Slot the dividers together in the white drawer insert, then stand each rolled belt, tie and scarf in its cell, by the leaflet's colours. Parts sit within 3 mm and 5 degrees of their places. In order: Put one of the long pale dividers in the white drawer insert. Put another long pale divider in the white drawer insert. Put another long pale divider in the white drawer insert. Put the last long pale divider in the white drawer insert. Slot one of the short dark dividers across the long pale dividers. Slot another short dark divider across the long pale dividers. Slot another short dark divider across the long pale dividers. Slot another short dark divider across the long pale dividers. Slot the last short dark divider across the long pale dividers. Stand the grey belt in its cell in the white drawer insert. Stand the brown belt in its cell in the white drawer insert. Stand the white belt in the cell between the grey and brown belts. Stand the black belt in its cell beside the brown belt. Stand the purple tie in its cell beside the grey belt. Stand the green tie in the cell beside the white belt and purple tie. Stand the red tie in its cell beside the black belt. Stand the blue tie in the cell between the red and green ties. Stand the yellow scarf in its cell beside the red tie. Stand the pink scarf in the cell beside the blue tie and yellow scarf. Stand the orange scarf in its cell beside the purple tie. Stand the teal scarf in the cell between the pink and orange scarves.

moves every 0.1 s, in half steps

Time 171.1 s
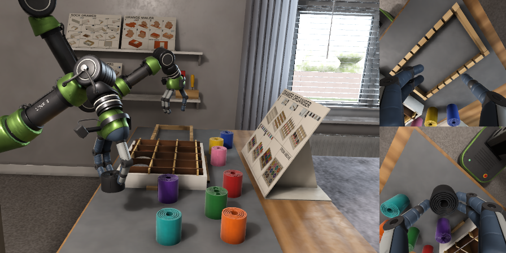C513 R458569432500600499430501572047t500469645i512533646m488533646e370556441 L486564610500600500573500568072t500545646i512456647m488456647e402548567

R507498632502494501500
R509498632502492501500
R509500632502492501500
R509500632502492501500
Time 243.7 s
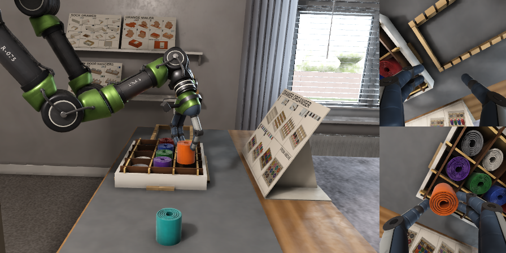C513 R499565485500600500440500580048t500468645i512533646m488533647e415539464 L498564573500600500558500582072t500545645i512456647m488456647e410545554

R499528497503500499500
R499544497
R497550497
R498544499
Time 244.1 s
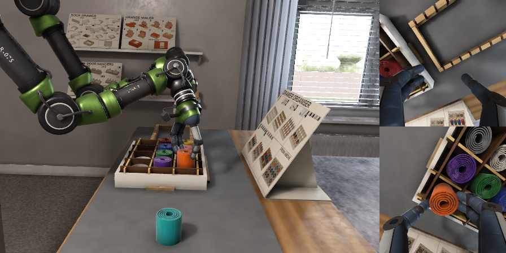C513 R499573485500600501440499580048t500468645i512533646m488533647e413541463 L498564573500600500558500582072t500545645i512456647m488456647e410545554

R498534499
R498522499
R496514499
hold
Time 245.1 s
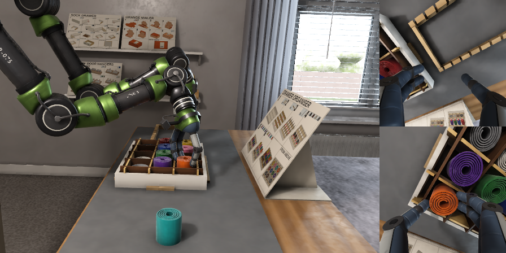C513 R499578485501600501440499580051t500466645i512534647m488535647e412542463 L498564573500600500558500582072t500545645i512456647m488456647e410545554

Rt500497500i500503500m500503500
Rt500496500i500504500m500504500
Rt500490500i500509500m500509500
Rm500507500
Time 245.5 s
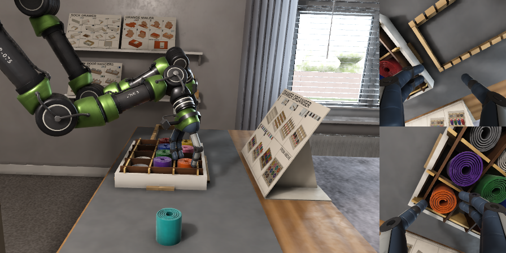C513 R499577485501600501440499580064t500459645i512540647m488541647e412542463 L498564573500600500558500582072t500545645i512456647m488456647e410545554

hold
Rt500497500
R499496497
R499482497
R497468490
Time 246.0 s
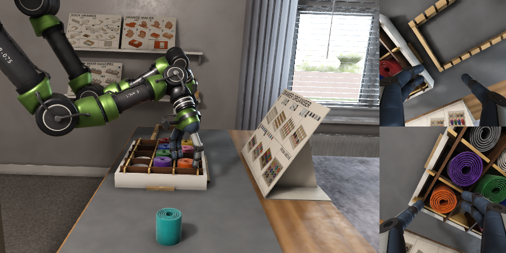C513 R499577485501600501440499580071t500455645i512544647m488544647e412542463 L498564573500600500558500582072t500545645i512456647m488456647e410545554

R494466462
R490474426
R487486398
R486490383
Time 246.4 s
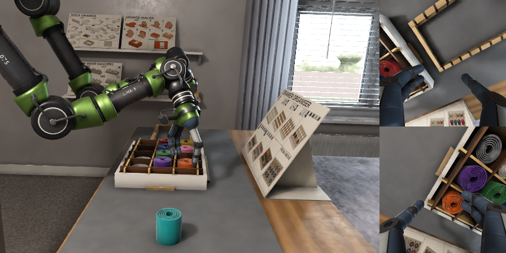C513 R498572475501600502440499580071t500455645i512544647m488544647e411543458 L498564573500600500558500582072t500545645i512456647m488456647e410545554

R484496376499502502500
R485498374
R484498371
R484498371498502499500
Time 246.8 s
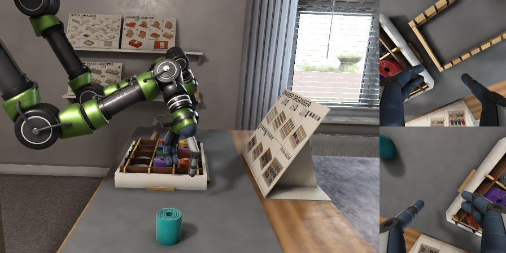C513 R496571452500600502441498580071t500455645i512544647m488544647e407547449 L498564573500600500558500582072t500545645i512456647m488456647e410545554

R484498371
R483500373
R484502378
R485504385
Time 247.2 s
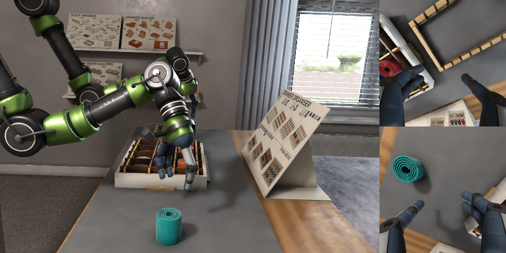C513 R494572429500600501441499581071t500455645i512544647m488544647e403549442 L498564573500600500558500582072t500545645i512456647m488456647e410545554

R487506394498502499500
R489508405
R490512425
R491512446
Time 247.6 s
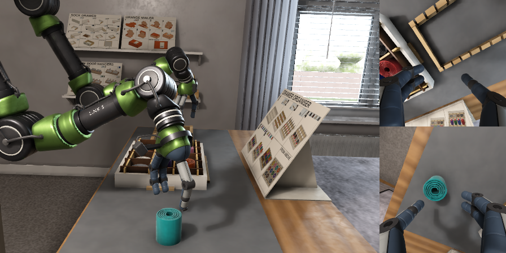C513 R492573412500600501442499581071t500455645i512544647m488544647e402549436 L498564573500600500558500582072t500545645i512456647m488456647e410545554

R494512470
R495510485
R498506495
hold
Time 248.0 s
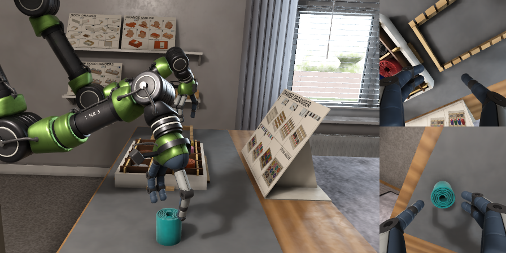C513 R491575408500600501442499581071t500455645i512544647m488544647e401550435 L498564573500600500558500582072t500545645i512456647m488456647e410545554

hold
hold
R497510501t500505500i500495500m500495500
R497520501
R497528501t500505500i500495500m500495500
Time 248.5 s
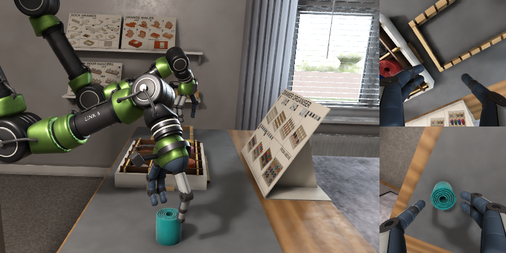C513 R491577408500600501442500581065t500458645i512541647m488540647e400550435 L498564573500600500558500582072t500545645i512456647m488456647e410545554

R498526499t500505500i500495500m500495500
R498518499t500505500i500495500m500495500
Rt500505500i500495500m500495500
Rt500505500i500495500m500495500
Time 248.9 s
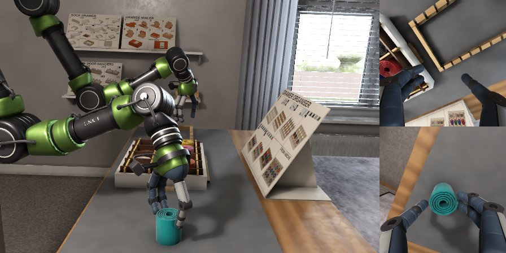C513 R491581408500600501442500581054t500464645i512535647m488535647e399550435 L498564573500600500558500582072t500545645i512456647m488456647e410545554

Rt500505500i500495500m500495500
Rt500501500i500495500m500499500
R499496502t500503499i500498499m500497499
R499480502t500509498i500494499m500493499
R500460506t500516497i500490498m500489498
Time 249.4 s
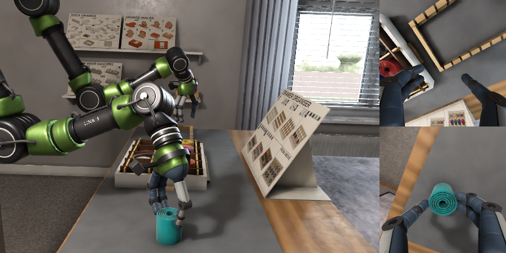C513 R491580408500600501442500581049t500466645i512532647m488533647e399550436 L498564573500600500558500582072t500545645i512456647m488456647e410545554

R500436519t500516496i500488497m500488497
R502420537500498500500t500516496m500486497
R504418561i500487497
R505428582499496502500
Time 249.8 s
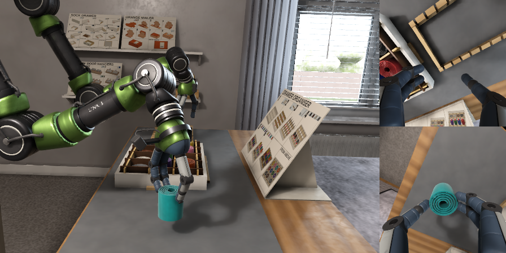C513 R492568413501600500441500581048t500468645i512532646m488533647e403549437 L498564573500600500558500582072t500545645i512456647m488456647e410545554

R506444604499496502500
R508462617500496500500
R509476626500496500500
R509488630500494500500
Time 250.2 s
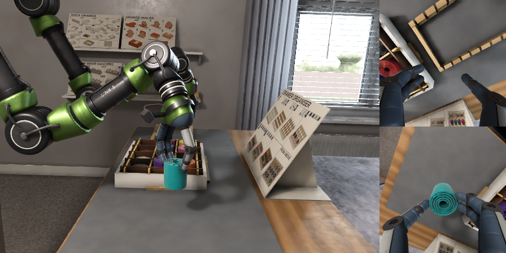C513 R494560433500600500439500580048t500468645i512532646m488533647e407547443 L498564573500600500558500582072t500545645i512456647m488456647e410545554

R509494632
R511496633502494501500
R511498633502494501500
R511500633502494501500
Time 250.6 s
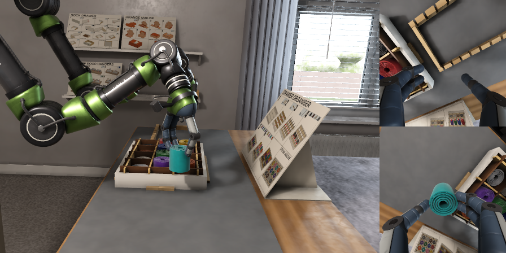C513 R496559457500600500437500577048t500468645i512532646m488533647e411545452 L498564573500600500558500582072t500545645i512456647m488456647e410545554

R509498632500494500500
R509498632
R509498630501494498500
R508500628
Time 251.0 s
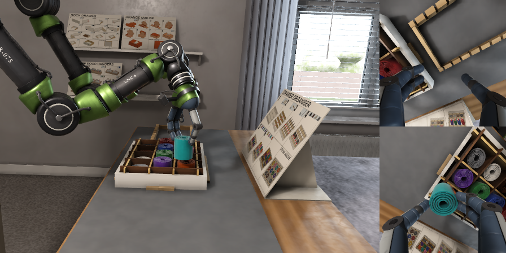C513 R498559481500600499434501575047t500468645i512532646m488533647e414540463 L498564573500600500558500582072t500545645i512456647m488456647e410545554

R508506617502494501500
R507512602502496501500
R505520572
R503526541
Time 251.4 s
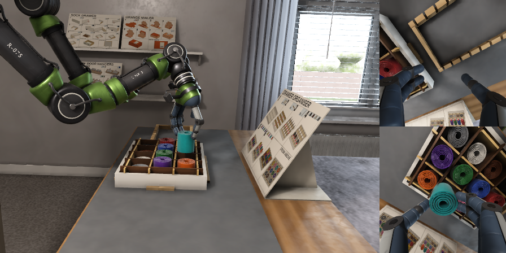C513 R499561499500600499432500574047t500468645i512532646m488533647e417535472 L498564573500600500558500582072t500545645i512456647m488456647e410545554

R498524516
R499516504
hold
hold
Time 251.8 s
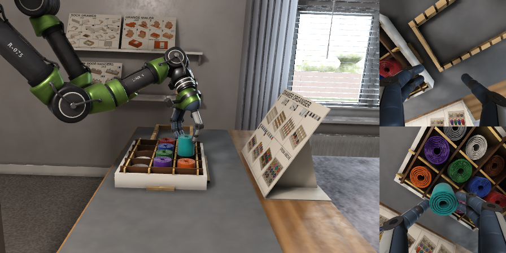C513 R499565503500600500432500573047t500468645i512532646m488533647e417535472 L498564573500600500558500582072t500545645i512456647m488456647e410546554

hold
R499512497503498499500
R499528497
R499544497
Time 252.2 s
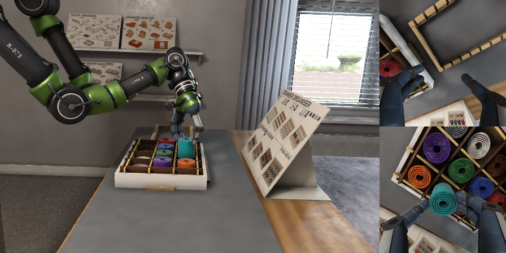C513 R500568503500600501432500573047t500468645i512532646m488533647e416536472 L498564573500600500558500582072t500545645i512456647m488456647e410546554

R497550497
R496546499
R498534499
R498522499
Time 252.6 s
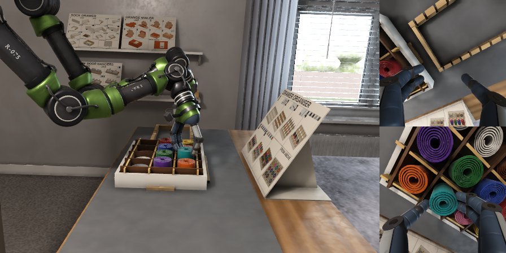C513 R499576503500600501431499573047t500468645i512532646m488533647e415537471 L498564573500600500558500582072t500545645i512456647m488456647e410545554

R499512497
R499506497
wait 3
Rt500511497i500491498m500490498
Rt500504500i500497500m500496500
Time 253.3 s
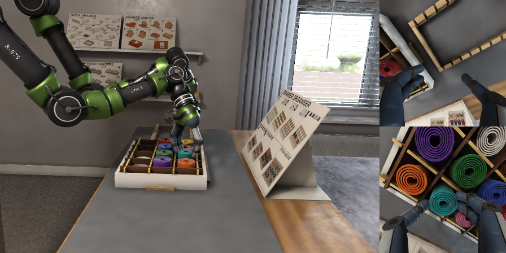C513 R500578503500600501431499573048t500467645i512532646m488533647e415538471 L498564573500600500558500582072t500545645i512456647m488456647e410545554

Rt500499500i500501500m500501500
Rt500498500i500502500m500502500
Rt500497500i500503500m500503500
Rt500497500i500504500m500504500
Rt500497500
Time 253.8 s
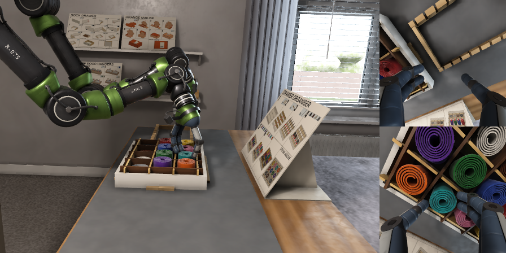C513 R500578503500600501431499573055t500464645i512535647m488536647e415538471 L498564573500600500558500582072t500545645i512456647m488456647e410545554

Rm500502500
R496498499t500498500
R496490499
R496482499
R499476497
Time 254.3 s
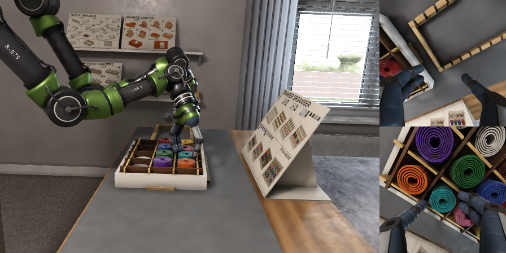C513 R499576503500600501431500573059t500461645i512537646m488538647e415538471 L498564573500600500558500582072t500545645i512456647m488456647e410545554

R499476497
hold
hold
hold
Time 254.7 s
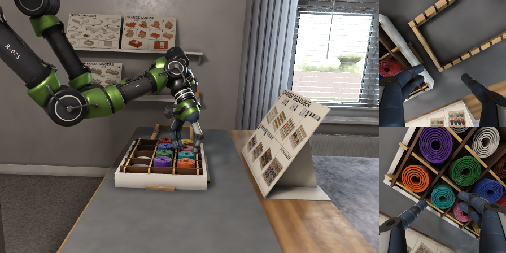C513 R499573503500600501431499573059t500461645i512537646m488538647e415537471 L498564573500600500558500582072t500545645i512456647m488456647e410545554

R498498499
hold
R498494499t500496500i500505500m500504500
R498480495t500493500i500507500m500506500
R498462489
R500444470t500497500
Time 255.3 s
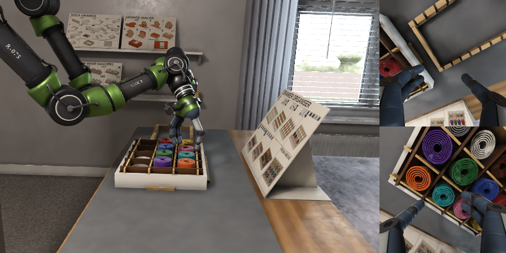C513 R499569502500600501431500573071t500455645i512543647m488543647e415537471 L498564573500600500558500582072t500545645i512456647m488456647e410545554

R501432449
R501436420
R500450398
R502470380
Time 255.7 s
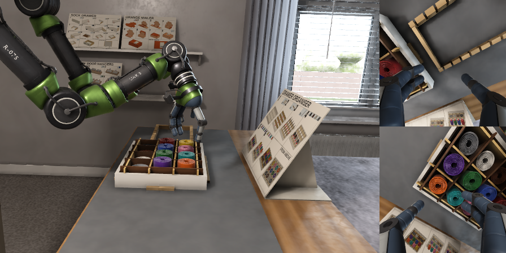C513 R500559488500600501431499573072t500455645i512544646m488544647e416538466 L498564573500600500558500582072t500545645i512456647m488456647e410545554

R503484372
R504492368
R501496369497500501500
R501498377
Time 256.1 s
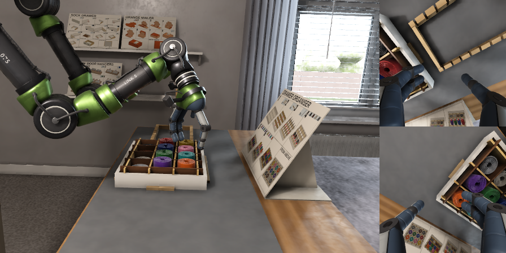C513 R501558464500600501431499573072t500455645i512544646m488544647e415541456 L498564573500600500558500582072t500545645i512456647m488456647e410545554

R501500390
R500498415
R500498439
R501498462
